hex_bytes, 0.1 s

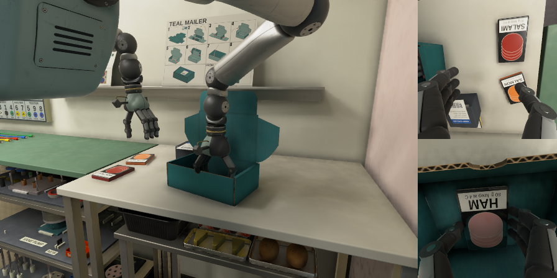R 21 293 731, 0 100 0, -82 0 58, 81, tips 0 -53 145, 23 45 147, 0 45 147, -23 45 147. L -252 173 881, 9 99 -6, -83 11 55, 103, tips 0 61 145, 23 -60 147, 0 -60 147, -23 -60 147. Base. Camera 315, 0 21 98, 100 0 0

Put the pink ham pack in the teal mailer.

8008008008008008005918007F27FE8008008008008008008008008008008008008008008002C1800800800800800800800800800800800800800800800
